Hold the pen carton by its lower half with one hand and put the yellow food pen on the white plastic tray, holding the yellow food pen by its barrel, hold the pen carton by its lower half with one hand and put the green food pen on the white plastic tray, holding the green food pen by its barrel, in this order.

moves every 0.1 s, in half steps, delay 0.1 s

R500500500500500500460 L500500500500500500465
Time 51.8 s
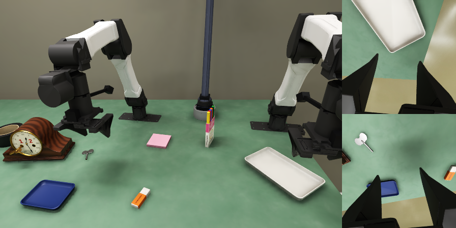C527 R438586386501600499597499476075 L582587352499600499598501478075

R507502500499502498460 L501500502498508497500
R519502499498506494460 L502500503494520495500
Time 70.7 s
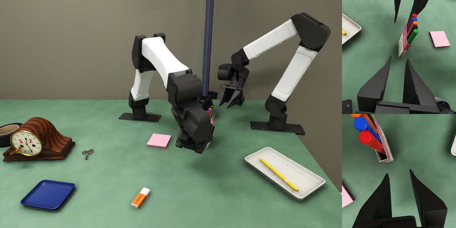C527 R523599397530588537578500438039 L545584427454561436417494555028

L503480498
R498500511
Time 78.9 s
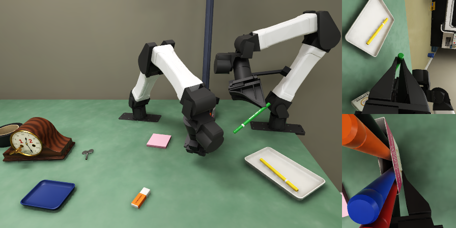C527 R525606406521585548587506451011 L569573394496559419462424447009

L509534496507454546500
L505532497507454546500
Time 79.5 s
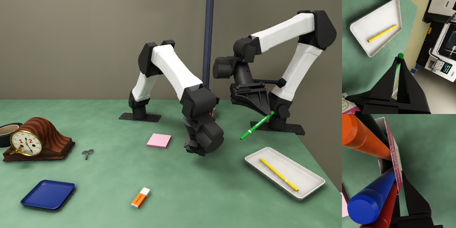C527 R525606406521585548587506451011 L571579392505561421499421439009

L491526497504456548500
L491526497504456548500
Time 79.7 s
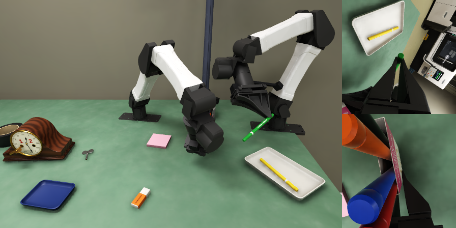C527 R525606406521585548587506451011 L572580391507562422513422439009

L488526496503456547500
L485526496503454547500
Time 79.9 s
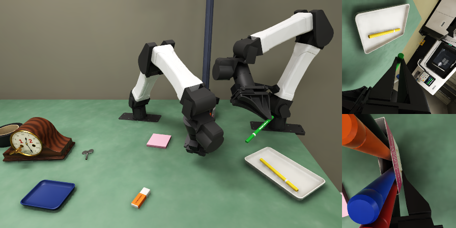C527 R525606406521585548587506451011 L572582391510563423530425442009

L482526495503454547500
L481526494503454547500
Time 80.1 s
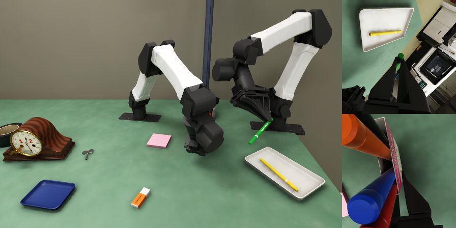C527 R525606406521585548587506451011 L571583390512564424542428445009

L481524494503454547500
L480522492501454545500
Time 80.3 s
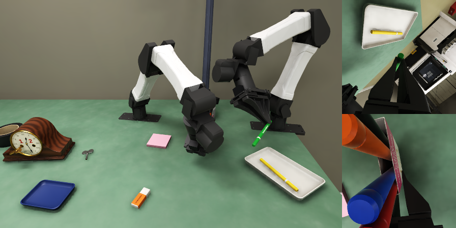C527 R525606406521585548587506451011 L571585389514566426555433450009

L478522493501452545500
L477522491501452545500
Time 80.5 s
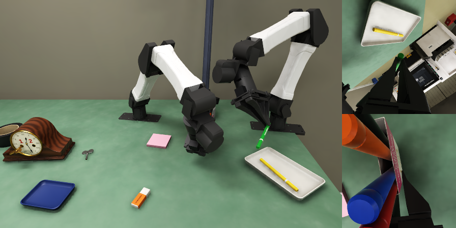C527 R525606406521585548587506451011 L570586388516567428566438457009

L479524490501452545500
L479524487500450543500
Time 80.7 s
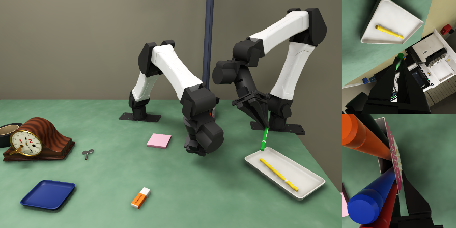C527 R525606406521585548587506451011 L569588387518569430575444465009

L479524487502450542500
L479526487501450540500
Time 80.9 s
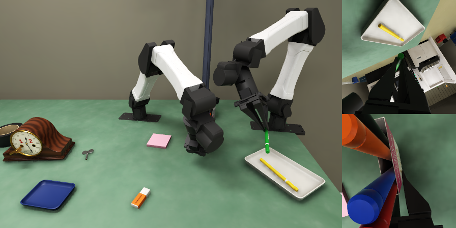C527 R525606406521585548587506451011 L569589386520570432583451474009

L482526488503448539500
L487528487501448538500
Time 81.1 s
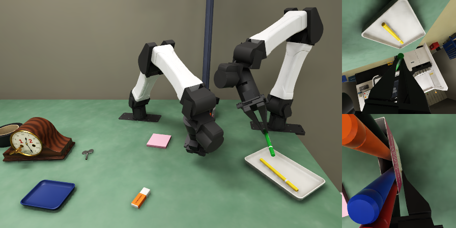C527 R525606406521585548587506451011 L568591385522572434589458484009

L491530487502446535500
L497534488502446532500
